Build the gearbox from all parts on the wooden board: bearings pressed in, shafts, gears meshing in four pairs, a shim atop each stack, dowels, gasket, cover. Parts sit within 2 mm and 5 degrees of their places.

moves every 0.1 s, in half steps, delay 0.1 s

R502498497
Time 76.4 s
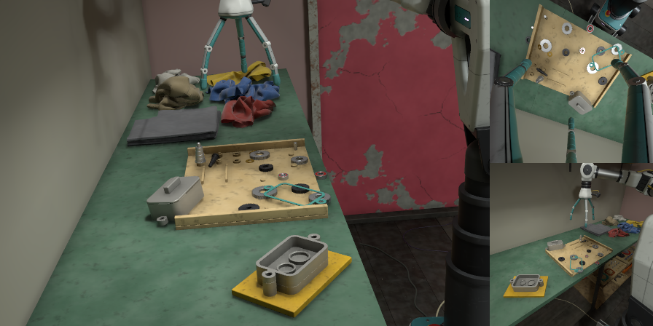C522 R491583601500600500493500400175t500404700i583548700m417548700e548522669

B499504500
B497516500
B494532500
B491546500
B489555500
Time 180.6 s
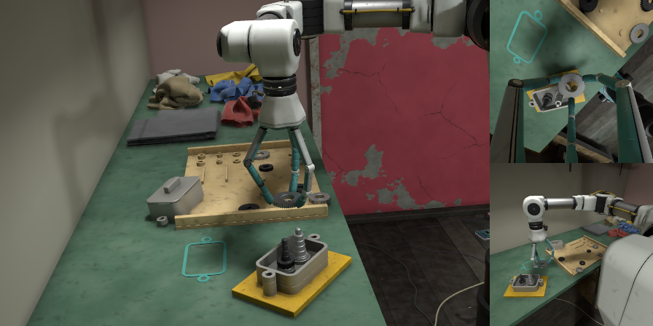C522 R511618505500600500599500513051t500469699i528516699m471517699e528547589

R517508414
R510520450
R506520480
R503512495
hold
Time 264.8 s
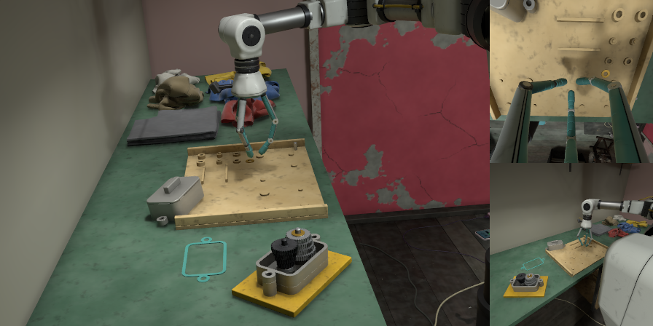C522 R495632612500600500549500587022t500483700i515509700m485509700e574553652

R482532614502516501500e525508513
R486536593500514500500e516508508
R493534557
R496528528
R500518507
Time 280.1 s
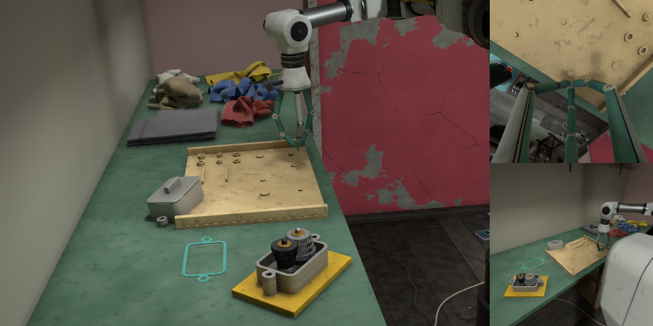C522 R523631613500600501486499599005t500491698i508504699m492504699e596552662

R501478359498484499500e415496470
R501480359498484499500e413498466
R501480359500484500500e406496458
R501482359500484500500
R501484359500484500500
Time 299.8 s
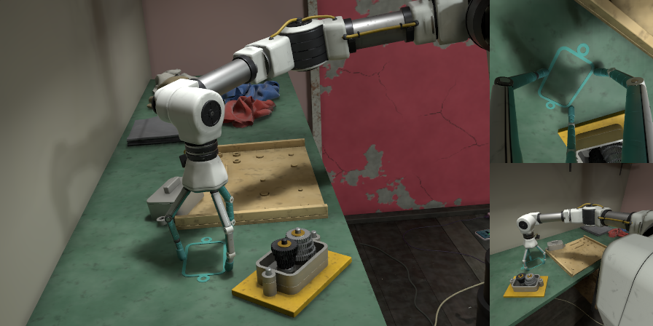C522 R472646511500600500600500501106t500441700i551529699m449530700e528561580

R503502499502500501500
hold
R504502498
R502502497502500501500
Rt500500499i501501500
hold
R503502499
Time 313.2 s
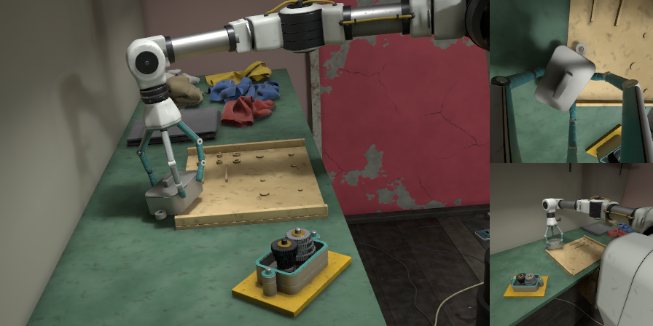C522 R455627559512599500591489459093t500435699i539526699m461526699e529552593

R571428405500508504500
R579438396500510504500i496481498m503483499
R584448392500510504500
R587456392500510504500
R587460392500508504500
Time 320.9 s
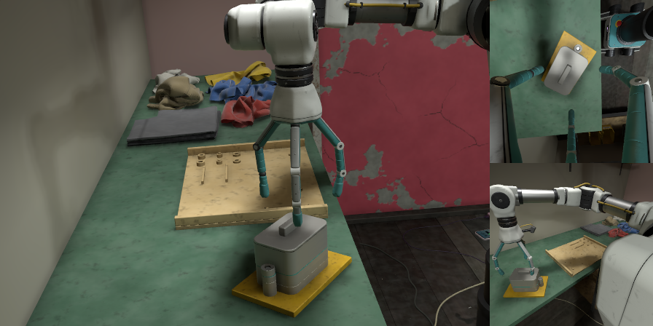C522 R514608483499600499580500439129t500429699i561536699m439536700e527540572

done
